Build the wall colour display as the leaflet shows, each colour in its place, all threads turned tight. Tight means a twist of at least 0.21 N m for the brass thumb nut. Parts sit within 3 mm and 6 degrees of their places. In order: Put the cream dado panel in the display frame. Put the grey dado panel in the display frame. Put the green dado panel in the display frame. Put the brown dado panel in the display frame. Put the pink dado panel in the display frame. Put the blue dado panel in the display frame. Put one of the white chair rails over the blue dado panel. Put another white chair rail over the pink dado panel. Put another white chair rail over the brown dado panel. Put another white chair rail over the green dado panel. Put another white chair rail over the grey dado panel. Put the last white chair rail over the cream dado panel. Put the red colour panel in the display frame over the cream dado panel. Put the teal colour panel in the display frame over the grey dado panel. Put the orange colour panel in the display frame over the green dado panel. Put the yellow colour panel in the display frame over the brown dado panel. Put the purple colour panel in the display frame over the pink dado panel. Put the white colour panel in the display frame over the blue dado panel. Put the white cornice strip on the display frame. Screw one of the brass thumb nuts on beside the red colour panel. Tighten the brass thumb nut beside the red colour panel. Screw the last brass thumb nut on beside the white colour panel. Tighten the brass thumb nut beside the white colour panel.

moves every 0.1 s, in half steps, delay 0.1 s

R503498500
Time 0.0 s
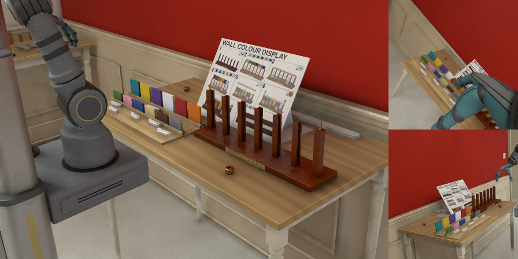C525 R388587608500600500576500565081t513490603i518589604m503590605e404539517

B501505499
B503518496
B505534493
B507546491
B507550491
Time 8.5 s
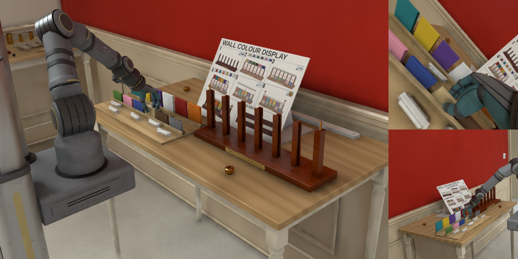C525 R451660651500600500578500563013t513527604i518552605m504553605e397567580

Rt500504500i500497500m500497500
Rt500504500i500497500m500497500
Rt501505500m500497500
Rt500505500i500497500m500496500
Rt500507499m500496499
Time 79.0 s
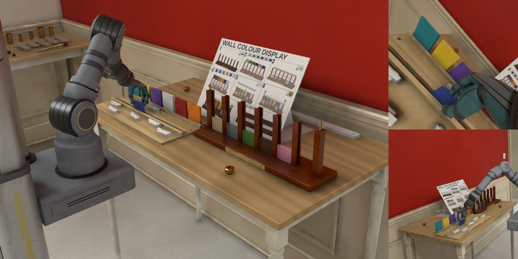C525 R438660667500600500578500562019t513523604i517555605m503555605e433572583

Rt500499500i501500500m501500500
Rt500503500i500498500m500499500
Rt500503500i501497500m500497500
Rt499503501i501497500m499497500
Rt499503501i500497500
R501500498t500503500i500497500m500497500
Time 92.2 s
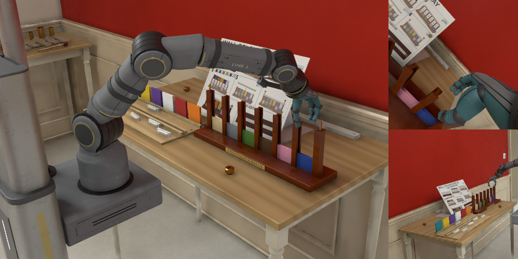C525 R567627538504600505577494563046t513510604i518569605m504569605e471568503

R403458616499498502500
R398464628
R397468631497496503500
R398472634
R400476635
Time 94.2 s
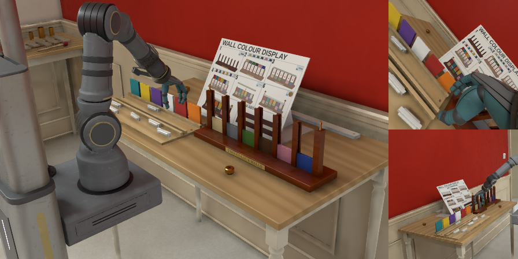C525 R474643614501600501573499569046t513510604i518569605m504569605e439554530

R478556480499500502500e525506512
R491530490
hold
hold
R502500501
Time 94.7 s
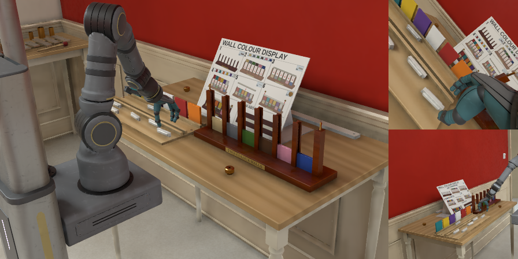C525 R468655610500600500572500569046t513510604i518569605m504569605e442555532

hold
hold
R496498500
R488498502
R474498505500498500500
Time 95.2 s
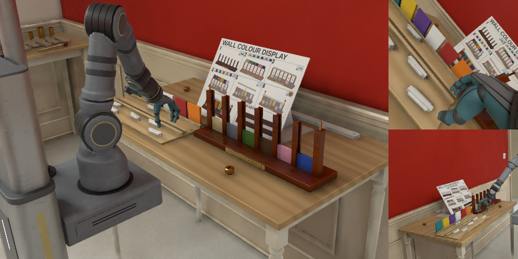C525 R468655610500600500572500569046t513510604i518569605m504569605e443555532

R467498506499498502500
R467498506
R476500506
R486500503
hold
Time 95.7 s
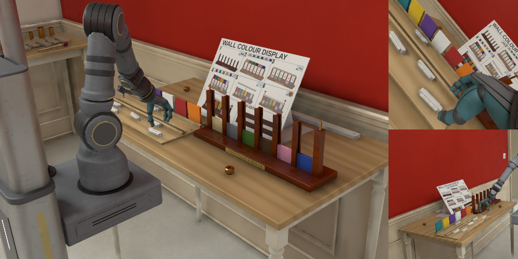C525 R462655611500600500572500570046t513510604i518569605m504569605e442555533

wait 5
R503500499
hold
R503500497
hold
R503498499
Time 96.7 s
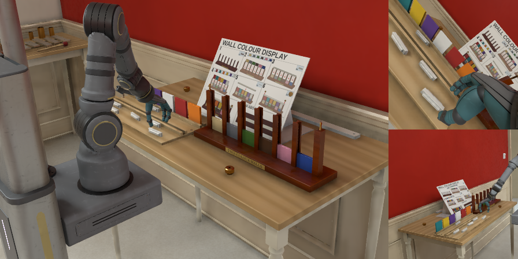C525 R461655611500600500572500570046t513510604i518569605m504569605e442555533

hold
Rt500504500i500497500m500497500
R499502504t500506500i500492500m500492500
R494508509m500490500
R489520513500498500500t500505500m500495500
R485530516i500496500m500496500
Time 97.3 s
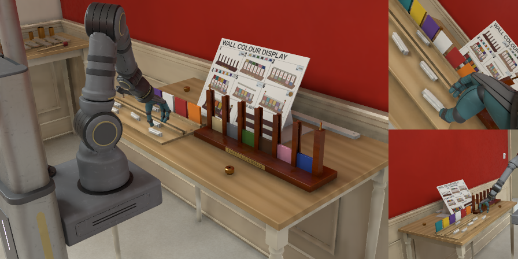C525 R460656612500600500572500570033t513516604i518562605m504561605e443556535

R486540514t500503500i500497500
R489544511t500503500
R495538507t500505499i500496499m500498499
R497526503t500501500i500499500m499500500
R500514500t500504499i500497499m500498499
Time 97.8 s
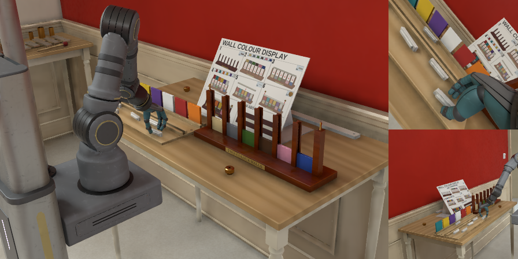C525 R458664614500600500571500570025t513520604i518557605m504558605e450559541

Rt501511498i500493498m500496499
Rt500500501i500501500m500500501
Rm500502501
Rt499494502i500506502
Rt499501500i500499500m500497500
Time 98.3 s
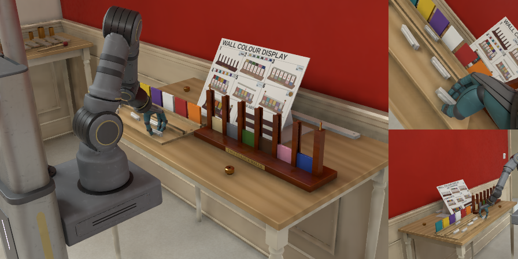C525 R458665614500600500571500570024t513521605i518558605m504558605e451560543

Rt500506500i500496500m500495500
R503498499501502498500i500494500m500495500
Rt500505500m500495500
Rt500505500i500495500m500495500
R503500499t500501500i500499500m500499500
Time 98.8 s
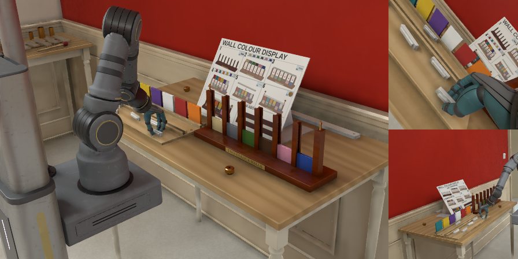C525 R458665614501600500572499570015t513526605i518554606m504553606e451560543

Rt501509497i500494498m500498498
Rt502518493i499489496m500495497
Rt502524490i499485494m500493496
hold
R501498498i500485494m500492497
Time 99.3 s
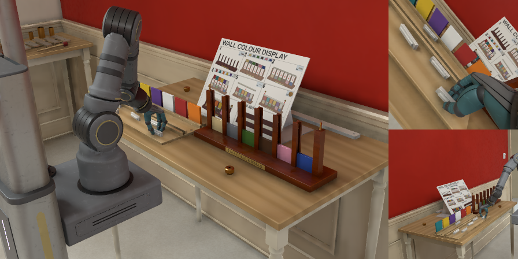C525 R458665614501600500572499570011t513528604i517552605m503552605e451560543

R502488501
R504472501
R519446505
R538422508
R561400513
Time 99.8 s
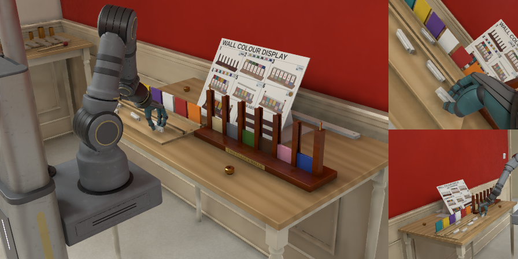C525 R461658615501600500572499570011t513528604i518552605m503552605e447557538

R580386516498502499500
R597380515
R606380510496502499500
R615386498
R619392487496502499500
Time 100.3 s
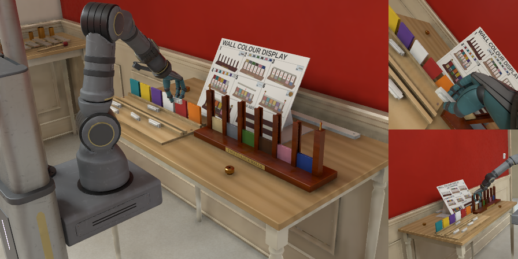C525 R478635618501600499573500568011t513528604i518552605m503552605e441555530

R624402469
R627412456497502497500
R626428436497502497500
R627444419495502496500
R621464401e515500478
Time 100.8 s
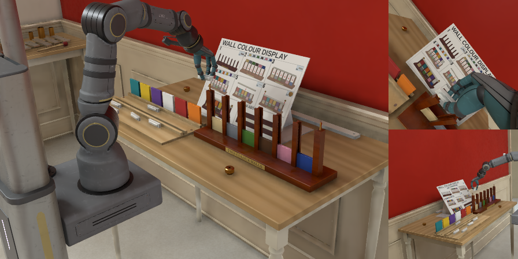C525 R505616609503600497574500567011t513528604i518552605m503552605e443554528

R615480388497502497500
R608494379497504497500
R602502377497504497500
R599510374494504498500
R598516371
